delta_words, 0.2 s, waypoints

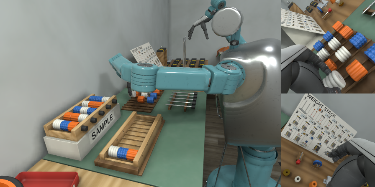R 371 131 1247, 0 100 0, -80 0 60, 96, tips 15 -12 123, 21 106 124, 4 106 125. L -74 373 957, 0 100 0, -34 0 -94, 16, tips 15 -26 124, 16 -70 125, 7 -44 68. Base. Camera 447, -3 37 93, 100 7 0

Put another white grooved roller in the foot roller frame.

R near 1 L right 15 up 16 near 41 tipaway 0 close 15t502480494i502520495m500500498 B500500500
